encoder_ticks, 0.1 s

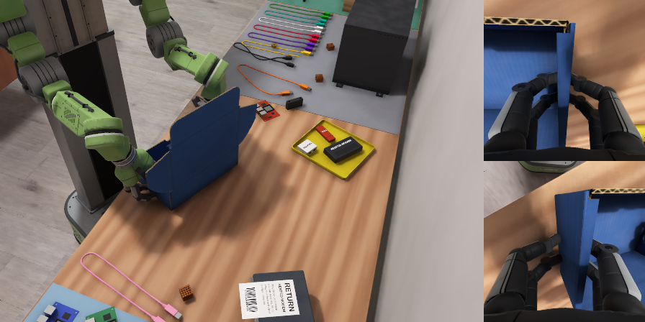R joints 3 -20 64 58 62 -122 -47, 485 -133 26, 6 33 -94, 0 94 33, 5, tips 19 -11 142, 18 10 142, -18 11 142, -18 -10 142. L joints -14 -10 46 73 46 -132 -28, 490 104 23, 8 2 -100, 0 100 2, 3, tips 19 7 143, 18 -11 144, -18 -12 145, -18 7 144. Torso joints 754. Base. Camera 1150 -503 891, -47 51 -72, 71 70 3
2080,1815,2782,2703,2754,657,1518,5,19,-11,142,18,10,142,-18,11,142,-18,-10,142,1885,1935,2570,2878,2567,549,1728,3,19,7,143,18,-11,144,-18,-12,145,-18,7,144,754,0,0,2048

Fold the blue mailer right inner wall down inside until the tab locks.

2105,1824,2778,2685,2797,654,1503,0,19,1,136,18,-8,133,-18,-11,131,-18,11,132,1882,1935,2568,2879,2560,551,1728,0,19,-18,125,18,19,130,-18,18,130,-18,-33,107,754,0,0,2048
